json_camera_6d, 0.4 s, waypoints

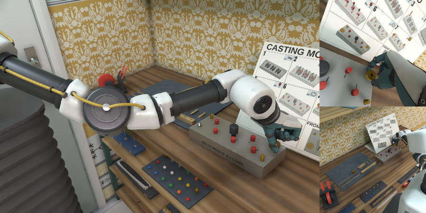R 316 102 697, 15 85 50, 88 -35 33, 2, tips 0 36 124, 30 61 125, 6 44 72, -10 40 66, -21 40 59. Base. Camera 522, -10 -87 -48
{"arm": {"position": [0.316, 0.102, 0.697], "rotation": [-0.458, -0.394, 0.797, 0.877, -0.349, 0.331], "gripper": 0.002, "thumb": [0.000, 0.036, 0.124], "index": [0.030, 0.061, 0.125], "middle": [0.006, 0.044, 0.072], "ring": [-0.010, 0.040, 0.066], "little": [-0.021, 0.040, 0.059]}, "base": [0.000, 0.000, 0.000]}

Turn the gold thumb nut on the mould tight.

{"arm": {"position": [0.316, 0.102, 0.697], "rotation": [-0.458, -0.394, 0.797, 0.877, -0.349, 0.331], "gripper": 0.000, "thumb": [0.010, 0.037, 0.123], "index": [0.021, 0.058, 0.124], "middle": [0.006, 0.044, 0.072], "ring": [-0.010, 0.040, 0.066], "little": [-0.021, 0.040, 0.059]}, "base": [0.000, 0.000, 0.000]}
